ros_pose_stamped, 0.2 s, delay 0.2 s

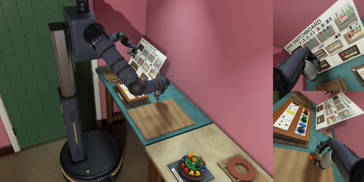R 463 -238 872, 0 0 -100, 36 93 0, 26, tips 15 26 124, 24 68 126, 6 67 125, -10 40 66, -21 39 60. L 465 198 988, 0 0 -100, -99 -11 0, 0, tips 21 -44 80, 18 -46 124, 6 -44 75, -10 -40 66, -22 -39 60. Base. Camera -242 -1384 1853, 35 74 -57, 91 -41 3
right_pose: {position: {x: 0.4635, y: -0.2385, z: 0.8723}, orientation: {x: 0.182, y: 0.983, z: 0.000, w: 0.001}}
right_gripper: {position: 0.0261}
right_thumb: {thumb_x: 0.0152, thumb_y: 0.0262, thumb_z: 0.1243}
right_index: {index_x: 0.0241, index_y: 0.0675, index_z: 0.1257}
right_middle: {middle_x: 0.0061, middle_y: 0.0671, middle_z: 0.1252}
right_ring: {ring_x: -0.0098, ring_y: 0.0403, ring_z: 0.0661}
right_little: {little_x: -0.0213, little_y: 0.0387, little_z: 0.0595}
left_pose: {position: {x: 0.4650, y: 0.1981, z: 0.9876}, orientation: {x: 0.746, y: -0.666, z: 0.002, w: 0.001}}
left_gripper: {position: 0.0000}
left_thumb: {thumb_x: 0.0211, thumb_y: -0.0440, thumb_z: 0.0805}
left_index: {index_x: 0.0179, index_y: -0.0463, index_z: 0.1240}
left_middle: {middle_x: 0.0059, middle_y: -0.0436, middle_z: 0.0747}
left_ring: {ring_x: -0.0099, ring_y: -0.0400, ring_z: 0.0661}
left_little: {little_x: -0.0224, little_y: -0.0389, little_z: 0.0598}
base: {forward: 0.0000, left: 0.0000, turn_left: 0.000}

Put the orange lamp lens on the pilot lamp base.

right_pose: {position: {x: 0.4633, y: -0.2377, z: 0.8345}, orientation: {x: 0.182, y: 0.983, z: -0.001, w: 0.002}}
right_gripper: {position: 0.0260}
right_thumb: {thumb_x: 0.0145, thumb_y: 0.0269, thumb_z: 0.1244}
right_index: {index_x: 0.0240, index_y: 0.0669, index_z: 0.1252}
right_middle: {middle_x: 0.0061, middle_y: 0.0668, middle_z: 0.1248}
right_ring: {ring_x: -0.0099, ring_y: 0.0404, ring_z: 0.0654}
right_little: {little_x: -0.0211, little_y: 0.0388, little_z: 0.0591}
left_pose: {position: {x: 0.4652, y: 0.1978, z: 0.9875}, orientation: {x: 0.746, y: -0.666, z: 0.002, w: 0.001}}
left_thumb: {thumb_x: 0.0219, thumb_y: -0.0452, thumb_z: 0.0808}
left_index: {index_x: 0.0173, index_y: -0.0484, index_z: 0.1248}
left_middle: {middle_x: 0.0059, middle_y: -0.0433, middle_z: 0.0746}
left_ring: {ring_x: -0.0101, ring_y: -0.0400, ring_z: 0.0657}
left_little: {little_x: -0.0224, little_y: -0.0390, little_z: 0.0596}
